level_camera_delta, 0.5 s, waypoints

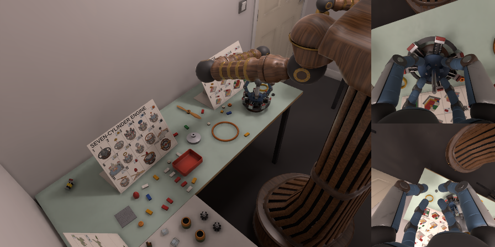R 651 849 1390, 0 100 0, -90 0 -44, 43, tips 0 -32 179, 32 0 179, 0 31 179, -32 0 179. L 351 1069 1323, -1 100 -1, -26 -1 -96, 64, tips 0 42 178, 43 0 179, 0 -41 179, -44 0 179. Base. Camera 1965, -6 70 72, 100 9 0

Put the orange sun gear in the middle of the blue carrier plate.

R500500500500500500499t500499500i500500500m500500500r500500500 L500468500500500500501t500500500i498500500m500500500r502500500 B500500500
